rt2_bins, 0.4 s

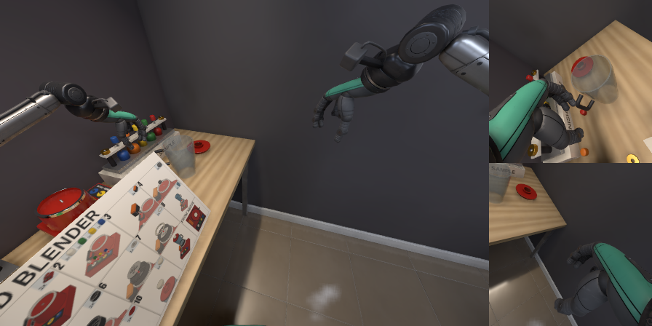R 498 -218 366, -1 1 -100, 97 26 -1, 63, tips 15 7 125, 24 85 125, 6 85 125, -10 40 66, -22 39 59. L 611 386 259, 1 0 -100, -98 20 -1, 39, tips 15 -20 125, 24 -74 125, 6 -74 125, -10 -40 66, -21 -39 60. Base. Head 0 36. Camera 112 0 567, 78 0 -63, 0 -100 0

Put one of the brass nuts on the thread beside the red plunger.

0 128 128 128 128 128 128 88 128 128 128 128 128 128 128 128 128 128 128 128 128 128 128 106 135 72 128 128 84 150 128 128 128 128 128 128 128 128 128 128 128 128 128 128 128 128 128 128 128 128
